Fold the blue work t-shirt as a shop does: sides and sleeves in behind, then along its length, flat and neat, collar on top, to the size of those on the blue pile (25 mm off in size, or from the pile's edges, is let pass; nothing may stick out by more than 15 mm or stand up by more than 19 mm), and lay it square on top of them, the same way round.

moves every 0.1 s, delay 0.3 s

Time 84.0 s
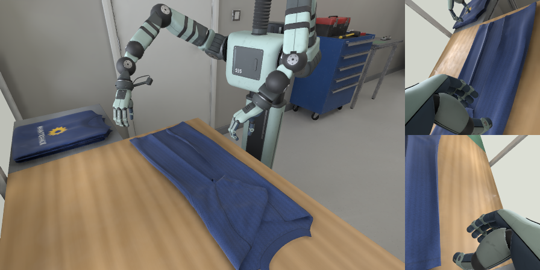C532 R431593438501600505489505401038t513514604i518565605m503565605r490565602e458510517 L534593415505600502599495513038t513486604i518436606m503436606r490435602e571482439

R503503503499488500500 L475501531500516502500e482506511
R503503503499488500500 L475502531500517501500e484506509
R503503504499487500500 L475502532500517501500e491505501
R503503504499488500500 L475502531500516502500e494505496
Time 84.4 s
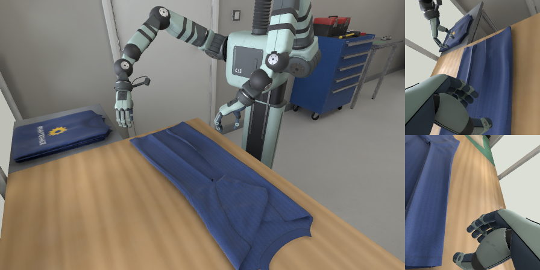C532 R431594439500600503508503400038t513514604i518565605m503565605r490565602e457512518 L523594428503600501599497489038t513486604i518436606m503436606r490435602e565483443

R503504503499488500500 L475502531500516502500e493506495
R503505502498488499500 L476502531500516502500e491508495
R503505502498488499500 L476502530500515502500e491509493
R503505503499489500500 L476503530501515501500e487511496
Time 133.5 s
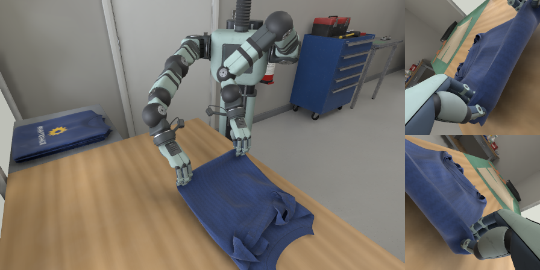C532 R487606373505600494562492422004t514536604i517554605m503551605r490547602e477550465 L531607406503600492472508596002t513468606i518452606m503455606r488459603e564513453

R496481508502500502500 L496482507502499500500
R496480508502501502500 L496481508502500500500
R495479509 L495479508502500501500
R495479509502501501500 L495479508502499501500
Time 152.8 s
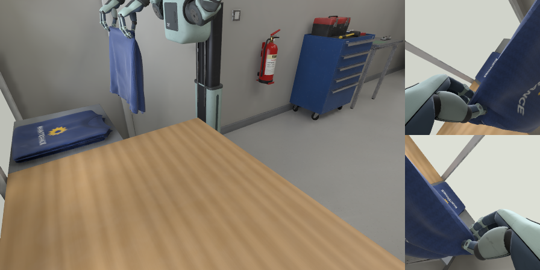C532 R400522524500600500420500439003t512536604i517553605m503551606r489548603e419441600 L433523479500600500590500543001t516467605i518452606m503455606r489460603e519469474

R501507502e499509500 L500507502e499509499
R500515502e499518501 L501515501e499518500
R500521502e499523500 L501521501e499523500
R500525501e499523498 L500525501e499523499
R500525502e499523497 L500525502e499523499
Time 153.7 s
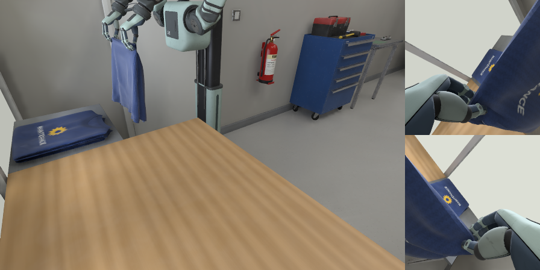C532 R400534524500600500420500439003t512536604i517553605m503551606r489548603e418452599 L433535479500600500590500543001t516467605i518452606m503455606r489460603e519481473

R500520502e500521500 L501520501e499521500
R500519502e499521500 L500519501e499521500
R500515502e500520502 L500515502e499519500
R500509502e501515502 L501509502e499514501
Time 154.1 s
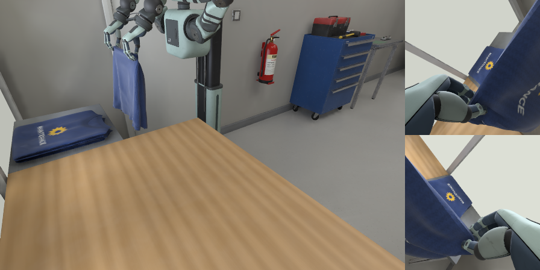C532 R400544524500600500420500439003t512536604i517553605m503551606r489548603e418461599 L433545480500600500590500543001t516467605i518452606m503455606r489460603e519490473

hold
hold
hold
hold
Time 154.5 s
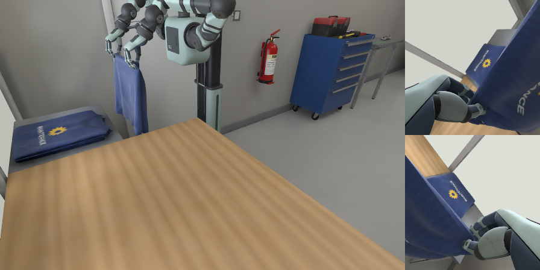C532 R400551524500600500420500439003t512536604i517553605m503551606r489548603e419469600 L433552479500600500590500543001t516467605i518452606m503455606r489460603e519498473

hold
hold
hold
hold
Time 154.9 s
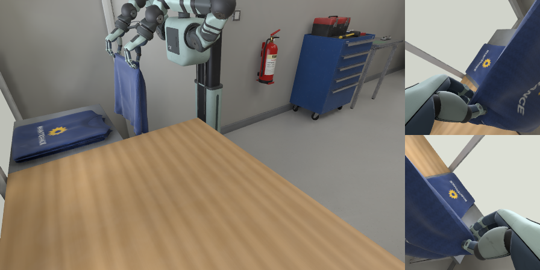C532 R400551524500600500420500439003t512536604i517553605m503551606r489548603e419469600 L433552480500600500590500543001t516467605i518452606m503455606r489460603e519498473

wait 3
B503500500
B511500500
B521501500
B531501500
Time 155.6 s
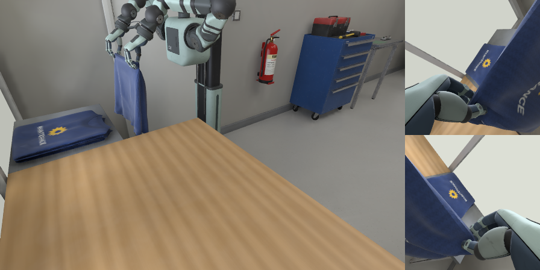C532 R400551524500600500420500439003t512536604i517553605m503551606r489548603e419469600 L433552480500600500590500543001t516467605i518452606m503455606r489460603e519498473

B539502500
B545502500
B550502501
B553502501
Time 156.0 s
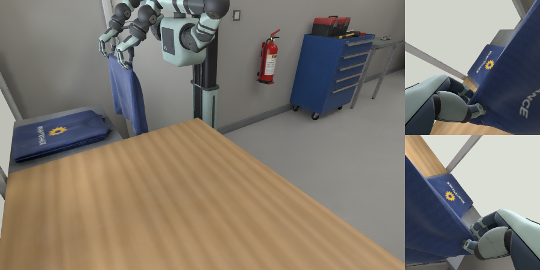C532 R392550519500600500420500439003t512536604i517553605m503551606r489548603e412469595 L425552474499600500590500543001t516467605i518452606m503455606r489460603e512498469

B554502500
B553502500
R501499502 B551502501
B547501501
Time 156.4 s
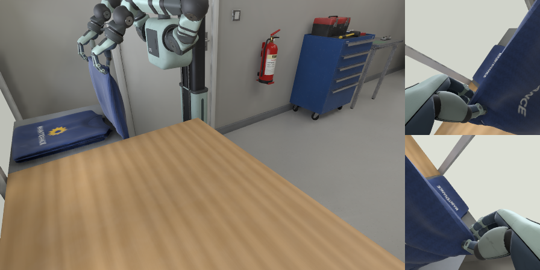C532 R373551505500600500421500439003t512536604i517553605m503551606r489548603e395469583 L406552461500600500590500543001t516467605i518452606m503455606r489460603e495498456

L502498502 B541501500
B533501500
B524501500
B515501500
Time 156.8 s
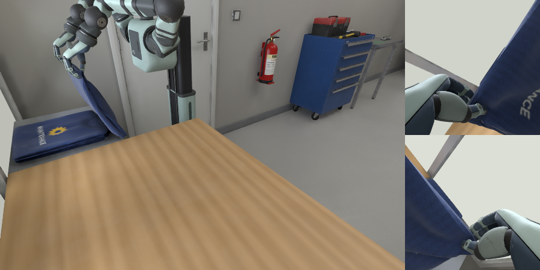C532 R355551492500600500421500439003t512536604i517553605m503551606r489548603e376469570 L389552448500600501590500543001t516467605i518452606m503455606r489460603e478498444

hold
hold
hold
hold
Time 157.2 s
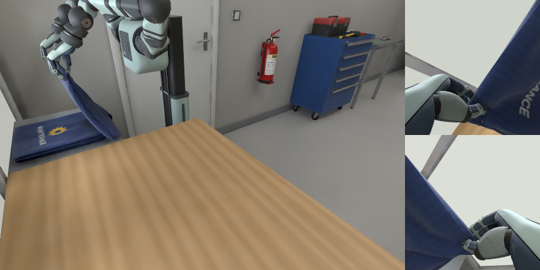C532 R348551487500600500421500439003t512536604i517553605m503551606r489548603e367469563 L381552442500600500590500543001t516467605i518452606m503455606r489460603e469498437

hold
hold
hold
hold
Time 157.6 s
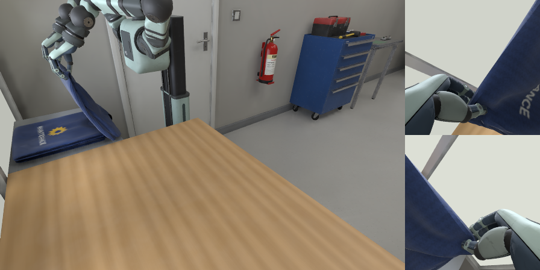C532 R349550488500600500421500439003t512536604i517553605m503551606r489548603e367469563 L382551443499600500590500543001t516467605i518452606m503455606r489460603e468498437

hold
hold
hold
hold
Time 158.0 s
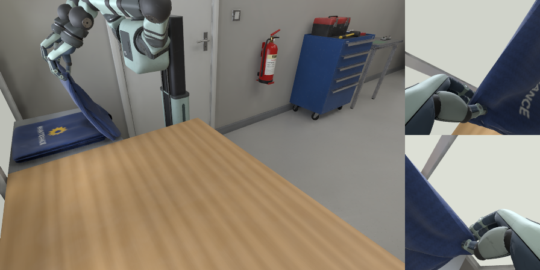C532 R348551487500600500421500439003t512536604i517553605m503551606r489548603e367469563 L382552443500600500590500543001t516467605i518452606m503455606r489460603e468498437

hold
hold
R499502501 L499501501
R496504500 L496504499
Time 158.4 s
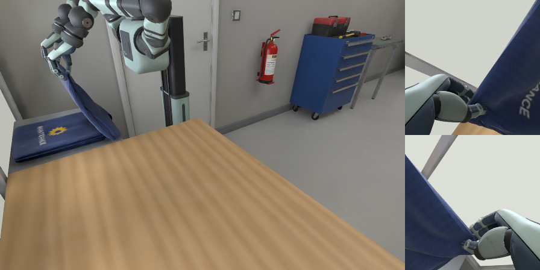C532 R348551487500600500421500439003t512536604i517553605m503551606r489548603e367469563 L381552443500600500590500543001t516467605i518452606m503455606r489460603e468498437

R493506498 L494507498
R492508497499500501500 L492508497499499501500
R492509497 L491508497
R491510498499500501500 L491509497499499501500
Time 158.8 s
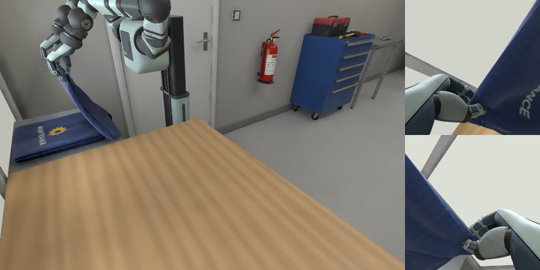C532 R347552487500600500421500439003t512536604i517553605m503551606r489548603e367470562 L380553442500600500590500543001t516467605i518452606m503455606r489460603e467498437

R490511497 L491511496
R489513496499500501500 L490513496499499501500
R488514496 L488514495499499501500
R488515495499500501500 L488514494499499501500
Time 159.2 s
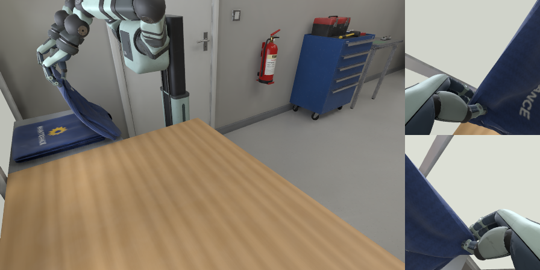C532 R343557485499600499421498439003t512536604i517553605m503551606r489548603e364472559 L376557440498600499590502544001t516467605i518452606m503455606r489460603e464498436

R488515495498500501500 L488515494499499502500
R487515495 L488516494499499502500
R487517495499500502500i500482493 L487516494
R487518494 L487517493499499501500
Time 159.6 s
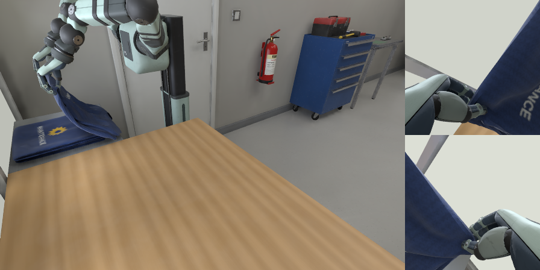C532 R338563482497600498421497439003t512536604i517553605m503551606r489548603e361476555 L371564437497600498589503546001t516467605i518452606m503455606r489460603e459499434

R487518494499501501500 L488518493499499502500
R487518493498501501500 L488518493499499502500
R488518493498500502500 L488518493499499502500
R488518494498500502500 L488518493498499502500
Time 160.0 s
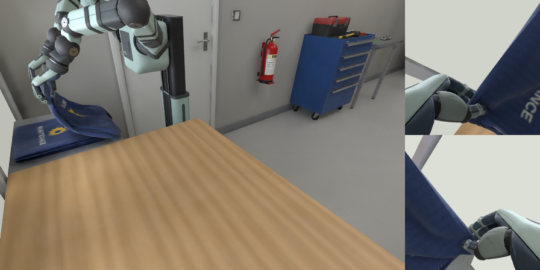C532 R332571478496600497421495439003t512536604i518553605m503551606r489548603e358481550 L365572434495600497588506547001t516467605i518452606m503455606r489460603e453501433

R488519494498500502500 L489518493498500502500
R489519494498500502500 L489518493498500503500
R490518494498500503500 L489518493499500503500
R490518494498500503500 L490518493499500503500e491516495
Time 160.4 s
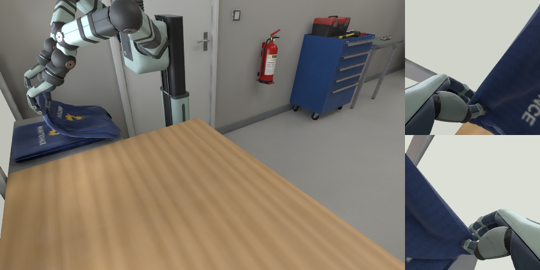C532 R326579475493600495421491439003t512536604i518553605m503551606r489549603e354487545 L359580430493600496588509548001t516467605i518452606m503455606r489460603e447505431

R490517494498500502500 L491517494498500502500
R490516494498500502500 L491516494498500502500
R491515495 L491515495499500502500
R492514496498500502500 L492514495499500502500
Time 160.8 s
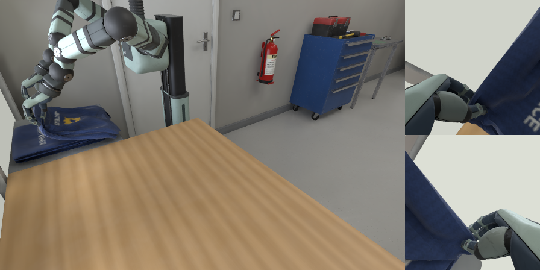C532 R321588471490599492422487439003t512536604i518553605m503551606r489549603e352494540 L354589426489599494587513547001t516467605i518452606m503455606r489460603e443510430

R493513496 L493513495499500502500
R493512496499501502500r500497499 L494512495499500502500
R493511497 L494511496499500502500
R494509498499500501500 L495509497
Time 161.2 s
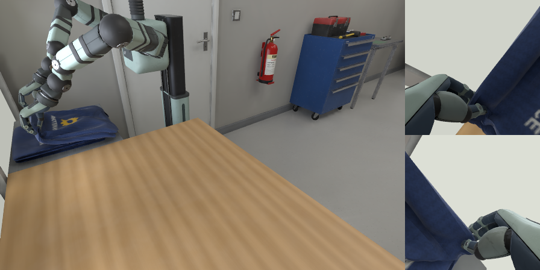C532 R317595468487599490422484440003t512536604i518553605m503551606r489549603e350501537 L350596424486599492587516547001t516467605i518452606m503455606r489460603e439514429

R495507498498500501500 L496507498499500501500
R496505499 L496505499
R498503500 L498502500
hold
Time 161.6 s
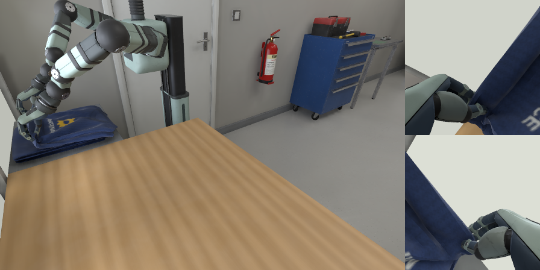C532 R314599466486598489422482440003t512536604i518553605m503551606r489549603e349506535 L347600421484598492587518547001t516467605i518452606m503455606r489460603e436518428

hold
hold
hold
R500499502
L499499501
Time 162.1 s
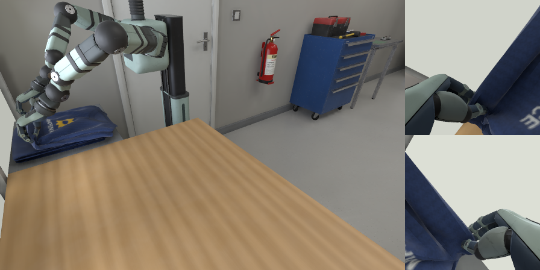C532 R314601465485598488422481440003t512536604i518553605m503551606r489549603e349508534 L347602421484598491586519547001t516467605i518452606m503455606r489460603e435519429

L499499502
hold
hold
L500499501
hold
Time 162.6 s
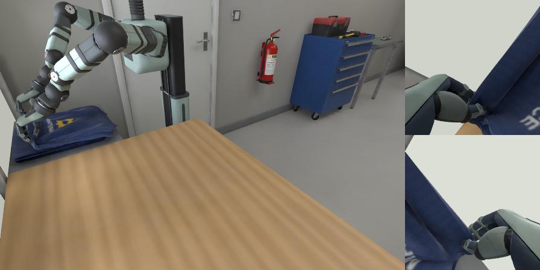C532 R314601466485598488422481440003t512536604i518553605m503551606r489549603e349508534 L346602421484598491586519547001t516467605i518452606m503455606r489460603e434519429

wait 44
R499500501e496505501 L499500501
R498501500e493508502 L498501500499500501500
R497502499499500501500e493510501 L497502499
R496503498e495510500 L496502498
R495503498499500501500e496510499 L496503497500500501500
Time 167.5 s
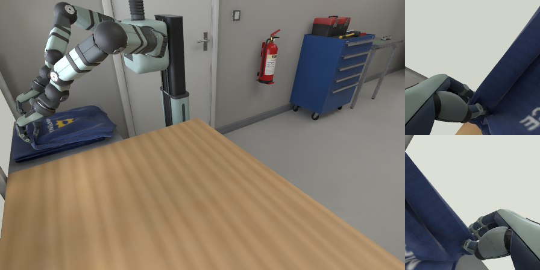C532 R313601465485598489422481440003t512536604i518553605m503551606r489549603e348509534 L346602421484598491586519547001t516467605i518452606m503455606r489460603e434519429

R495504498 L495503497499500501500
R494504497499500501500 L495504497499500501500
R494504497 L494504497499500501500
R494504497499500501500 L494503496
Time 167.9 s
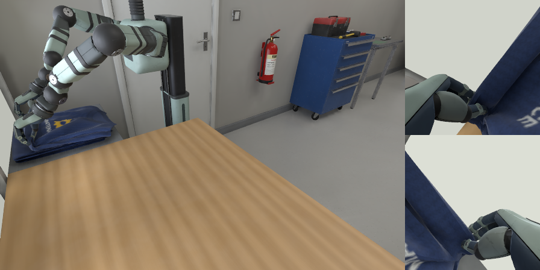C532 R311602464484598488422480440003t512536604i518553605m503551606r489549603e346512535 L344604420482598490586520547001t516467605i518451606m503455606r489460603e433520429

R493504497 L494503496499500501500
R493504497499500501500 L494504496499500502500
R494504497499500501500 L494504497i498523489
R495503497499500502500 L495503497t501464480
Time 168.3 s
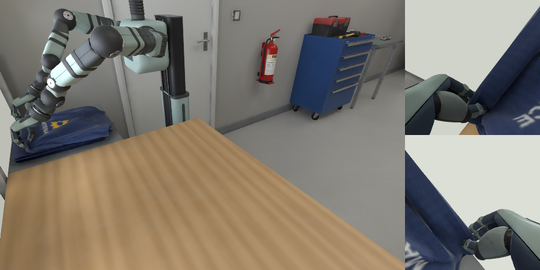C532 R309604462483598487423478440004t512536603i518554605m503551606r489549603e346515534 L341605418481598489586522546001t516467605i518451606m503455606r489460603e430522429

R495503497 L495502497
R495503498 L495502498499500501500
R497503499 L497502499
R498502501499501500500
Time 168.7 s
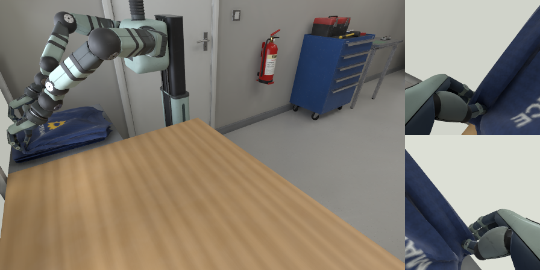C532 R306606460481597486423477440004t513537603i518554605m503551606r489549603e346518533 L339607416480597489586523546001t516467605i518451607m503455606r489460603e428523430

L500501500
hold
hold
hold
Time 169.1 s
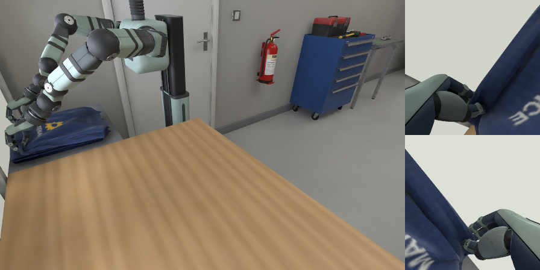C532 R305606459481597485423476441003t513537603i518554606m503551606r489549603e346519532 L337607415479597488585524546001t516466605i518451607m503455606r489460603e427524430

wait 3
R500502501500500501500t504526486i499482493m501489495r501499499 Lt501468482i499521490m501511494r501500500
R500501501499500501500t502510495i499492497m501497497r500505500 L500500500500500501500t499485492i500509495m501500497r500493500
R499501501499500501500t500488501i499504500m501507499r501507499 L500500500499500502500t497508499i500493499m501491499r500479502
R499501501499500501500t500479501i499509500m500511499r501510499 L500500500t497518499i501487499m501484499r500481500
R499501501499500501500t500477501i499509500m500510499r501509500 L500499500499500501500t496520500i500486499m501484499
R500500502498500501500t499480500r500508500 L500499501499500502500t497519499r501493498
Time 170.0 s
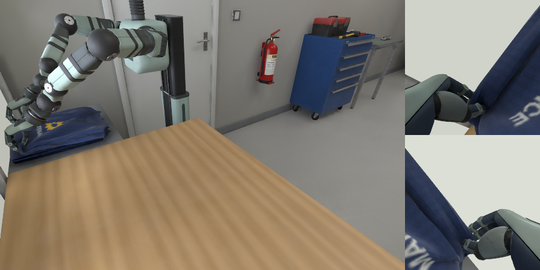C532 R305606459480597485423475441004t513537603i519554606m503552606r489550603e346520532 L337607415478597488585525546001t516466605i517450606m501454606r489459603e427524430

R501499502498500502500t499484500i500502500m500502500 L500499502499500502500t497514499i500497500m501496500r500495499
R502499502499500502500t499486500 L501499501499500502500t498511499
R501500501499500501500 L500499501t498509500
R501500501499500501500 L500499501499500501500i500501500
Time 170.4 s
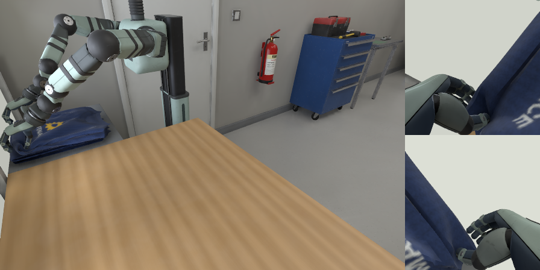C532 R304606459479596483423473442032t513519604i517563606m503563605r490561602e346520532 L337607414476596487585527546033t513482604i518436605m503437605r489440603e428525429

R501500502499500501500t499494501 L500499501499500502500t499504501
R501500502499500501500t499495501e497505501 L500499501499500502500t499502501
R501500501499500501500t499496501e495507502 L501499501499500501500t499501501
R501500501499500501500t499497501e496506502 L500499501499500501500t499500501
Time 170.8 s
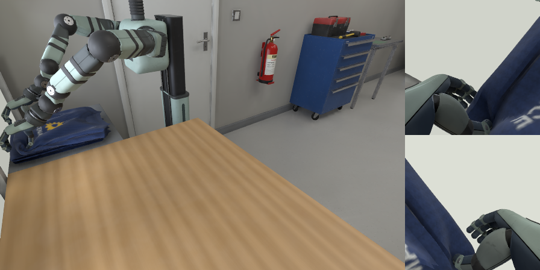C532 R304605459476595481424470442040t513511604i518564606m503564605r490563602e346520532 L336607414474595486584530545040t512489603i518436605m504437605r489436602e428525429

R501496502t499498500e497502501 L500496500t499499501
R501492502t500499500e498497503 L501491500t500499501
R501487502t500499500 L501486501t500498500
R501484502t500501500 L501483502t500498500
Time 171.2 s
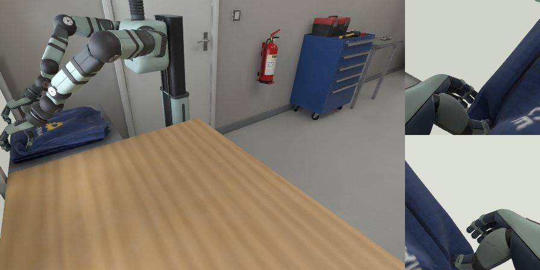C532 R304605458475595480424468443040t512511605i518564606m503564605r490563602e345521533 L336606414472595485583532545040t512489604i518437605m504437605r489436602e428525429

R501481502t500503500 L500480503t500497500
R502480502t500504500 L501480503t501498500e505492500
R502479502t500504500 L501479503e506492500
R502479503501500499500 L502479503501499499500e504491501
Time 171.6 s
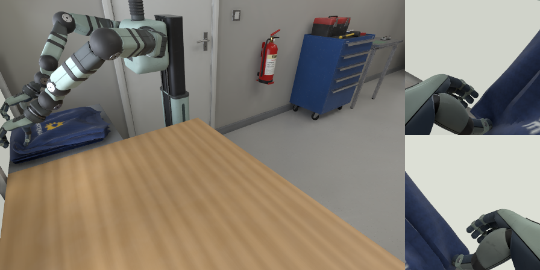C532 R304600459475595480425468443040t512511605i518564606m503564605r490563602e344517535 L337601414472595485583532545038t512487605i518437605m504437605r489436602e430523429

R503478504502500498500 L504479503501499497500t500499500
R504478505502500497500 L504477504501499497500
R506477506502500497500 L506476505502499497500
R507476507502501497500 L508477506502498497500
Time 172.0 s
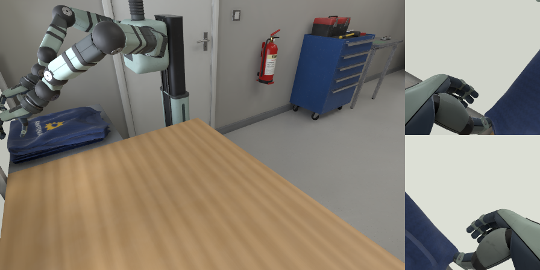C532 R304592459475595481424468443036t512515605i518564606m503564605r490563602e345511537 L337593415472595485583532546036t513485605i518437605m504437605r489436602e433518429

R509476508503501497500 L510476507502498496500
R510476510503500497500 L511476508503498496500
R512476512502500496500 L513476510503498496500
R514477513502501496500 L515476511502499496500
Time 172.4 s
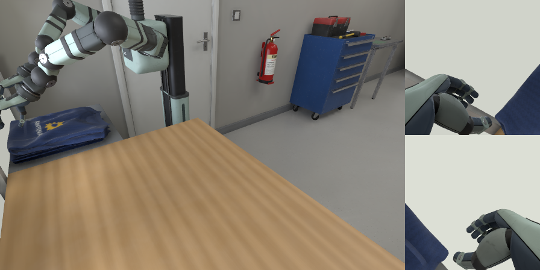C532 R307582461479596484423474442036t512515605i518564606m503564605r490563602e346503540 L340583416477596487584527548035t513485605i518437605m504437605r489436602e436512430

R515477514503501497500 L517477512502499496500
R517478516503500497500 L519478512502498496500
R518479517502500496500 L520479513502498497500e512492502
R519480518502501496500 L521479514502499497500
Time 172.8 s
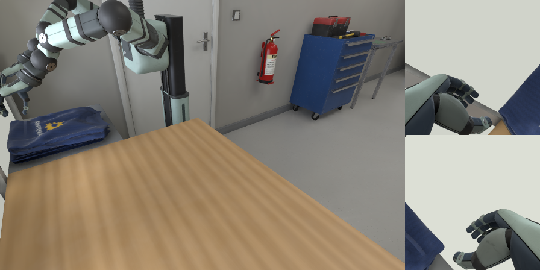C532 R312572466484598487421480442036t512515605i518564606m503564605r490563602e348494545 L345573420483598490584520551035t513485605i518437605m504437605r489436602e440505432

R520481519503501497500 L522481514503499496500
R521482519503500497500 L523482515503498496500
R521483519502500497500 L524483516502498496500
R521485520502501497500 L524484516501499496500
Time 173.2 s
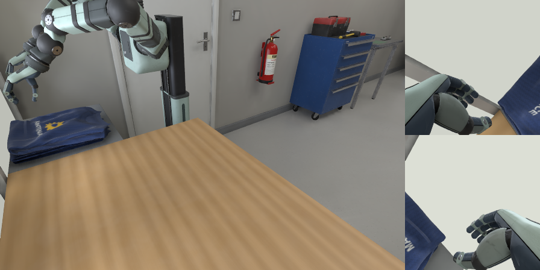C532 R320563472489599491420486442036t512515605i518564606m503564605r490563602e351485551 L354564425488599493584514553035t513485605i518437605m504437605r489436602e447501433

R521487520502501497500e504490514 L523486515502499497500
R520488518502500497500 L522488515502499497500
R519489517502500497500 L521489514502499497500
R518491518502500497500 L521490513501499498500
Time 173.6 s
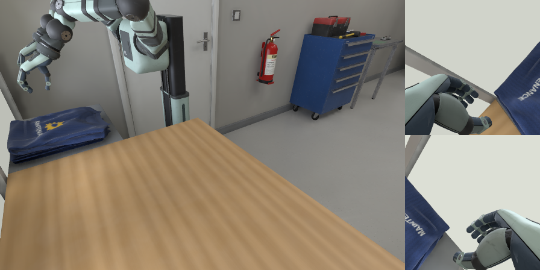C532 R329556480494600495419492442036t512515605i518564606m503564605r490563602e354478558 L365557431494600496583508555035t513485605i518437605m504437605r489436602e453496436

R518492516502500498500 L519492513501499498500
R516493514 L517493512501499498500
R513495512501500499500 L514494510501499498500
R510496510501501498500 L511496508501500498500
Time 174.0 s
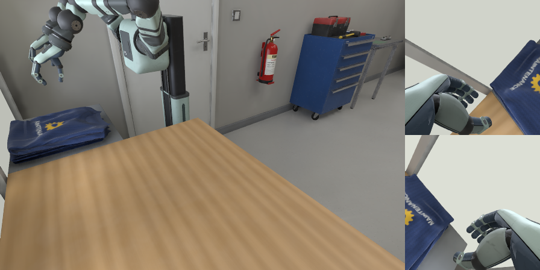C532 R338552488498600498419497442036t512515605i518564606m503564605r490563602e356474564 L374553436497600498582504557035t513485605i518437605m504437605r489436602e460495437

R505497507 L506498505
hold
R500500501
hold
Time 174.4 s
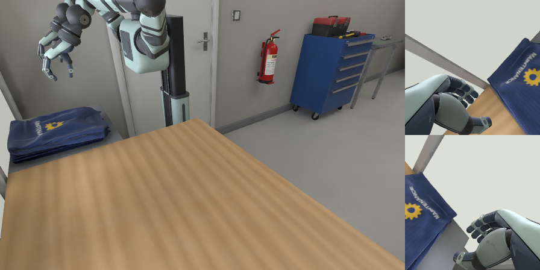C532 R344550493500600499418499442036t512515605i518564606m503564605r490563602e359471568 L381551440500600500582500558035t513485605i518437605m504437605r489436602e464494438

hold
L501499502
R500500503
hold
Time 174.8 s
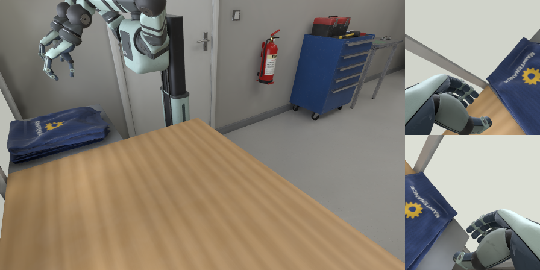C532 R344549493500600500418500442036t512515605i518564606m503564605r490563602e359471568 L381551441500600500582500558035t513485605i518437605m504437605r489436602e464494438

hold
hold
Lt504498500i500497500m500499500
Lt524486498i501483499m500489502r500496501
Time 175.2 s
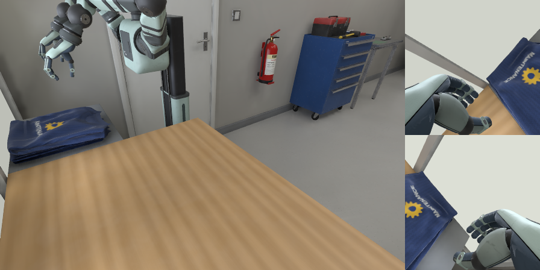C532 R344550494500600500418500442036t512515605i518564606m503564605r490563602e359471569 L381550441500600500582500558035t513485605i518437605m504437605r489436602e465494438

Lt541468488i502464493m500467501r499486501
Lt540453473i504451480m500450491r497459493
Lt518446463m500450480r497455486
Lt494455467i502482486m500468481r498464483
Lt487473480i501495495m500485488
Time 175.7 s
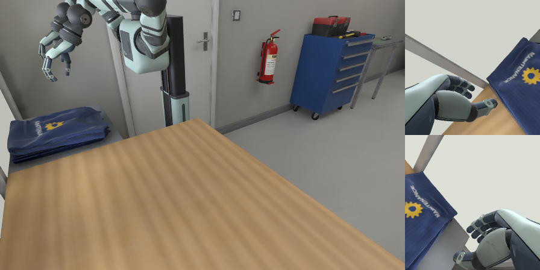C532 R344550493500600500418500442036t512515605i518564606m503564605r490563602e359471569 L381550441500600500582500558041t545466600i519411603m503415608r489427603e464494438

Lt491489492i501497496m500494494r499492493
Lt494496499i501496495r499494494
Rt504502500i500503500
Rt524512498i501518499m500510502r500504501 Li500498498
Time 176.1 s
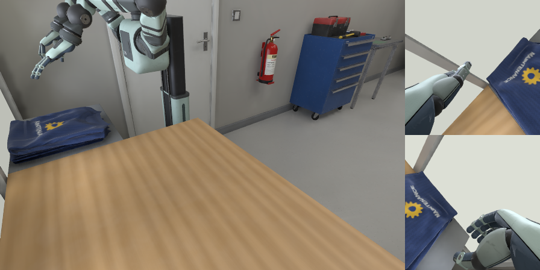C532 R344550493500600500418500442036t512515605i518564606m503564605r490563602e359471569 L381550441500600500582500558024t551415563i522383586m503373588r486384587e464494438

Rt541531488i502535492m500533501r499514501 Lt499500500
Rt540547474i504547481m500550491r497541493
Rt518555464i503536480m500551480r496545486
Rt496545467i503521484r497536483
